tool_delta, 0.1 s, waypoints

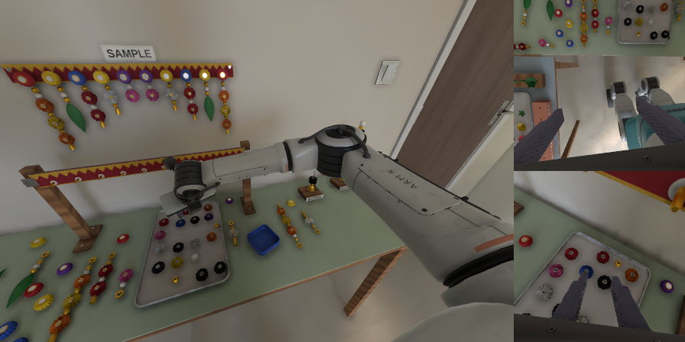R -230 422 404, -36 82 44, 77 0 63, 42. L -323 134 -33, 0 100 0, 90 0 43, 128. Head -26 33. Camera 512, 0 55 83, 100 0 0

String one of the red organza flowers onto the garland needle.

R528448547505502493500 L500500500500500499500 E501500
